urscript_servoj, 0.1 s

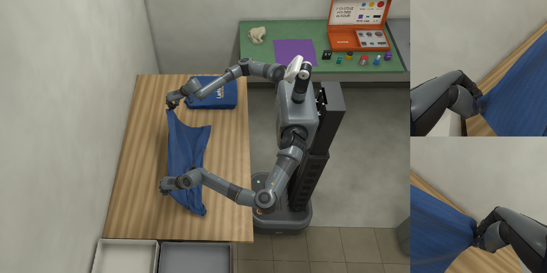R joints 45 53 -48 95 31 -57 53, 716 -210 199, 20 1 -98, 98 3 20, 0, tips 15 39 124, 24 53 125, 6 50 125, -13 48 121. L joints 40 73 -49 100 50 -40 40, 681 327 195, 19 -2 -98, -97 13 -19, 2, tips 15 -35 124, 24 -54 125, 6 -54 126, -13 -47 121. Torso joints 698. Base. Camera 381 1107 1758, 7 -58 -81, -100 -5 -5
servoj([0.7877, 0.9165, -0.8366, 1.6555, 0.5446, -0.9863, 0.9257]) # right
rq_move(255) # right
set_thumb([0.015, 0.039, 0.124]) # right
set_index([0.024, 0.053, 0.125]) # right
set_middle([0.006, 0.050, 0.125]) # right
set_ring([-0.013, 0.048, 0.121]) # right
servoj([0.6971, 1.2777, -0.8521, 1.7397, 0.8654, -0.7009, 0.7044]) # left
rq_move(248) # left
set_thumb([0.015, -0.035, 0.124]) # left
set_index([0.024, -0.054, 0.125]) # left
set_middle([0.006, -0.054, 0.126]) # left
set_ring([-0.013, -0.047, 0.121]) # left
set_torso([0.698])
set_base([0.000, 0.000, 0.0000])

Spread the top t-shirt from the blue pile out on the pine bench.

servoj([0.7806, 0.9596, -0.8071, 1.7306, 0.5681, -1.0329, 0.9283]) # right
rq_move(254) # right
set_thumb([0.021, 0.070, 0.110]) # right
set_index([0.023, 0.034, 0.117]) # right
set_middle([0.006, 0.040, 0.120]) # right
set_ring([-0.013, 0.047, 0.121]) # right
servoj([0.6819, 1.3376, -0.8200, 1.8135, 0.8718, -0.7269, 0.7365]) # left
rq_move(255) # left
set_thumb([0.020, -0.067, 0.110]) # left
set_index([0.023, -0.036, 0.117]) # left
set_middle([0.006, -0.043, 0.120]) # left
set_ring([-0.012, -0.047, 0.121]) # left
set_base([0.000, 0.000, -0.0002])
